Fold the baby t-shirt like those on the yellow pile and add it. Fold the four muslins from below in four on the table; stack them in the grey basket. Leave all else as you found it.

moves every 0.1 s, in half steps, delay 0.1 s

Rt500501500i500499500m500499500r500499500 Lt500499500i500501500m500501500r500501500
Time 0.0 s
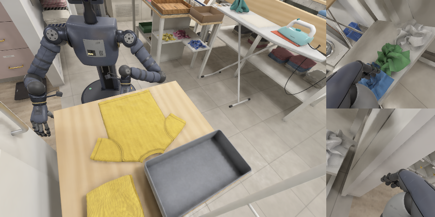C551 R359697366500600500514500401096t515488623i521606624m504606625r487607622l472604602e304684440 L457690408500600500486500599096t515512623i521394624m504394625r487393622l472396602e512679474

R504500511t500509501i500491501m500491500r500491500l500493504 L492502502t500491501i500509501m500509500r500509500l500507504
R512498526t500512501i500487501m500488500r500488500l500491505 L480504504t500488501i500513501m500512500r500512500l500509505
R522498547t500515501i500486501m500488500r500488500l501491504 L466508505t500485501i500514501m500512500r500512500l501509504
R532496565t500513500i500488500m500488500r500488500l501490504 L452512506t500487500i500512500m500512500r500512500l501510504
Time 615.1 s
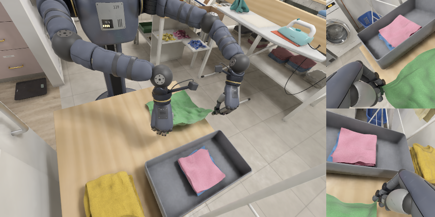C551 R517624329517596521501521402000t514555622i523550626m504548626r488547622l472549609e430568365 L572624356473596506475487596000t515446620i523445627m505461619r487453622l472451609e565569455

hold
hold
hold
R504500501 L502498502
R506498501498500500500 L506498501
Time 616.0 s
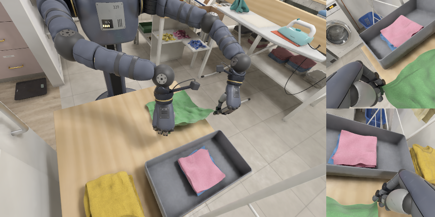C551 R519624329518596519500519402000t514555622i523550626m504548626r488547622l472549609e432567366 L574624356474596505475488596000t515446620i523445627m505461619r487453622l472451609e565569455

R514496499 L515496501496498499500
R514496499497502496500 L515496501
R513496501 L512498500
R506498501498502498500 L508498498
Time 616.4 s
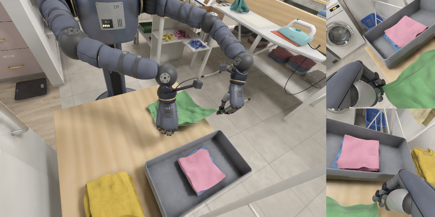C551 R522623328520597517500517401000t514555622i523550626m504548626r488547622l472549609e434567368 L578623356474597503474490596000t515446620i523445627m505461619r487453622l472451609e565569455

R502498500
L500498500
R500500500
R500500500
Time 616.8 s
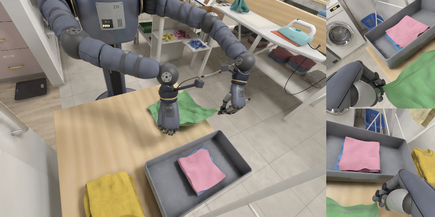C551 R523623328521597515499516401000t514555622i523550626m504548626r488547622l472549609e435567368 L579623356474596503474490596000t515446620i523445627m505461619r487453622l472451609e565569455

hold
R495496505498498500500 L495496505498500498500
R486490511 L486490511495498497500
R476482521496496499500 L474482522493496495500
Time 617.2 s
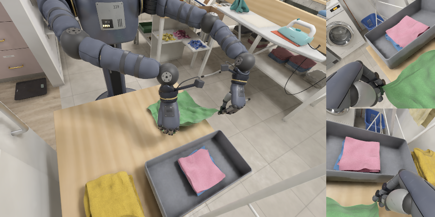C551 R523623329521597515500515401000t514555622i523550626m504548626r488547622l472549609e435567368 L578623356474597503474490596000t515446620i523445627m505461619r487453622l472451609e565569456

R468476531494494499500 L466476532489496494500
R463478538494492499500 L461476539486496493500
R466484542494492499500e452482475 L462484545488494492500
R468490545491490498500e457480480 L467492548489494494500
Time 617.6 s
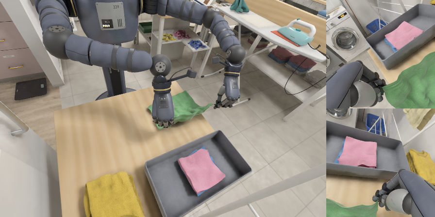C551 R517619335521597512504511401000t514555622i523550626m504548626r488547622l472549609e425564362 L572618362479598495471499596000t515446620i523445627m505461619r487453622l472451609e569567468

R473498548487490495500 L471498549487496497500
R474504552486490493500 L474504552485498497500
R474506554486488491500 L474506554485498497500
R475506548488490492500 L477506548489498496500
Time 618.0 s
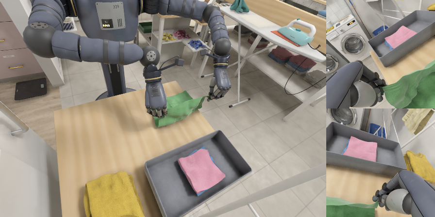C551 R511618345524597504511502401000t514555622i523550625m504548626r488547622l472549609e416562359 L566618372483597484468510594000t515446620i523445627m505461619r487453622l472451609e571567483

R481508537491492494500 L481508537491498498500
R488506521495494497500 L488506521
R496504509498498498500 L495504507498500500500
hold
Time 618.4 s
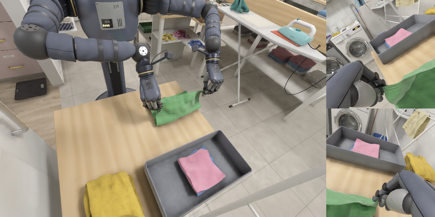C551 R507619353528596499517494402000t514555622i523549625m504548626r488547622l472549609e411563357 L562619380486596477467517593000t515446620i523445627m505461619r487453622l472451609e571568493

L500500500
hold
hold
hold
R500488502502500502500 L500488502502500502500
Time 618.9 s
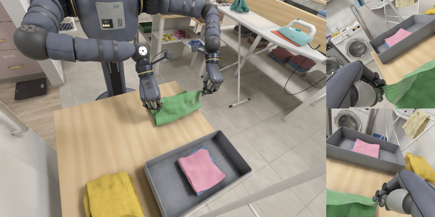C551 R507619353529596498517493402000t514555622i523549625m504548626r488547622l472549609e411563357 L562619380486596477467517593000t515446620i523445627m505461619r487453622l472451609e571568493

R499474504507502503500e502480500 L499472506505502503500e500496502
R498456509511506502500e500472502 L498456511505504505500e501478504
R495444513513508501500e500468502 L497448515507504507500
R493442518513508503500 L497440517507504507500
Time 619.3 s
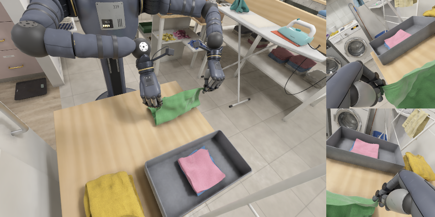C551 R507614354527596502515498401000t514555622i523550625m504548626r488547622l472549609e411560357 L561614381483596480468514594000t515446620i523445627m505461619r487453622l472451609e571566494

R494444520511506504500 L494444522509504504500
R495446524509506502500 L493446524507502503500
R491448526507508503500 L491448526505502503500
R490448531505508505500 L490448529505502503500
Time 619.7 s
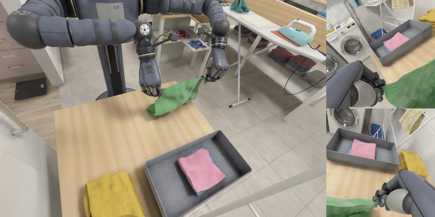C551 R505602358526596509510507401000t514555622i523550625m504548626r488547622l472549609e412554358 L560602386480597486470508595000t515446620i523445627m505461619r487453622l472451609e571562496

R490448533505506505500 L490448533
R488450533507506503500e506466507 L488450533504500501500
R486452533507508503500 L486450533504500501500
R486450533505506503500 L486450533504502501500
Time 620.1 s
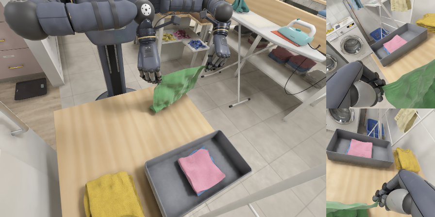C551 R503591365524596512504511401000t514555622i523550626m504548626r488547622l472549609e414547359 L558591393478597488470505595000t515446620i523445627m505461619r487453622l472451609e570560501

R486452533503502504500 L486454533504502501500
R487454535505502503500e502464512 L486454533504502501500
R485456534505504503500e497448515 L485456534504502501500
R487464527e497454515 L488464529
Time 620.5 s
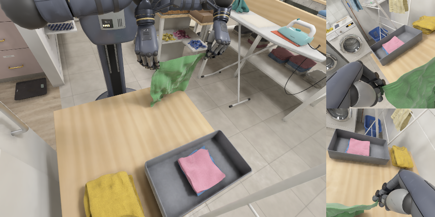C551 R500581373522597514501514401000t514555622i523550626m504548626r488547622l472549609e414540361 L555581400477597491471502596000t515446620i523445627m505461619r487453622l472451609e569559504

R490476520 L490474520502500500500
R496490509502500502500 L496488509
hold
R500500498
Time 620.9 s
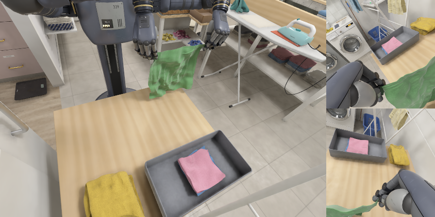C551 R498575377521597515499515401000t514555622i523550626m504548626r488547622l472549609e414534363 L553575405477597493472501596000t515446620i523445627m505461619r487453622l472451609e569558506

hold
hold
hold
hold
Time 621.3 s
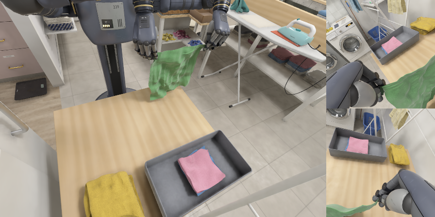C551 R498575377521597515499516401000t514555622i523550626m504548626r488547622l472549609e414534363 L553575405477597493472500596000t515446620i523445627m505461619r487453622l472451609e569558506

hold
R500500500
hold
hold
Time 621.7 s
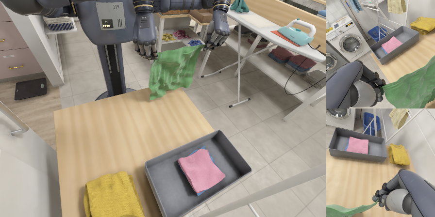C551 R498575377521597515499516401000t514555622i523550626m504548626r488547622l472549609e414534363 L553575405477597493472500596000t515446620i523445627m505461619r487453622l472451609e569558506

hold
hold
hold
R495508497 L495508497502500502500
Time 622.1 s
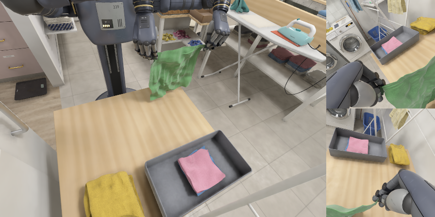C551 R498575377521597515499516401000t514555622i523550626m504548626r488547622l472549609e414534363 L553575405477597493472500596000t515446620i523445627m505461619r487453622l472451609e569558506

R494518491 L492516491504502501500
R500528482502500502500 L500528480504502501500
R508534472 L508534472504500501500
R515534466502500502500 L516534468504500501500
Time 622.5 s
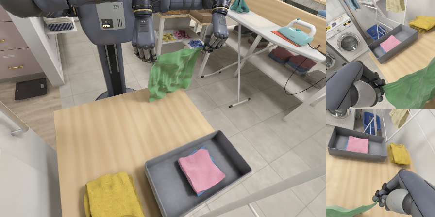C551 R497579375521597516499517401000t514555622i523550626m504548626r488547622l472549609e413536362 L553578403476597495472498596000t515446620i523445627m505461619r487453622l472451609e569558504

R517532466502500502500 L517532466504502501500
R517528466 L517530464504502501500
R517528464502498502500 L517528464504500501500
R517528464 L517526464504500501500
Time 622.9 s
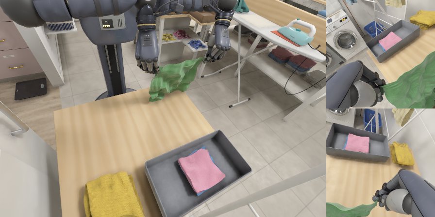C551 R500585369519597518499518402000t514555622i523550626m504548626r488547622l472549609e414541361 L556585397475597498473495596000t515446620i523445627m505461619r487453622l472451609e571558497

R517528464 L517528464504502501500e503498463
R517528464500500502500 L517528464504502501500e502498461
R517528464502500502500 L517526464504500501500e501498463
R517528466502500502500 L517528464504500501500
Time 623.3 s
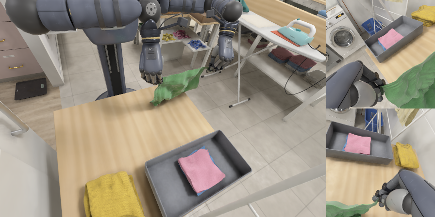C551 R504592360518597519500519402000t514555622i523550626m504548626r488547622l472549609e416545361 L560592388474596503474490596000t515446620i523445627m505461619r487453622l472451609e571558489

R517528466 L517528464504502499500
R517528464e515510503 L517528464504502499500
R517528464500500500500 L517530466504500501500
R517528466 L515530466
